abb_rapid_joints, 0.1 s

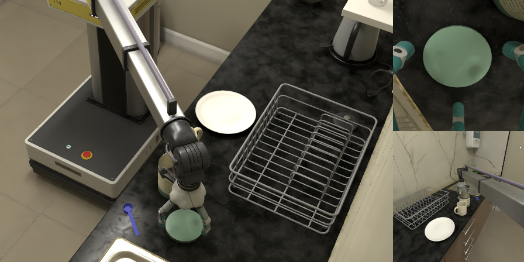R joints -51 267 270 0 -90 -86, 668 759 47, 1 0 -100, -73 68 -1, 118, tips 0 -67 147, 58 33 147, -58 33 147. Torso joints 663. Camera 1471 1120 1344, -62 -27 -73, -46 88 6
MoveAbsJ [-50.9,267.3,270.5,-0.4,-89.7,-86.3], vmax, fine, tool0;
g_MoveTo 118.0;
Set_thumb [0.0,-67.3,147.0];
Set_index [58.2,33.2,146.6];
Set_middle [-57.9,33.1,146.8];
Set_torso [662.8];

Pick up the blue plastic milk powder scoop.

g_MoveTo 118.4;
Set_thumb [0.0,-67.1,146.9];
Set_index [59.2,33.8,146.5];
Set_middle [-58.9,33.7,146.7];
Set_torso [670.4];
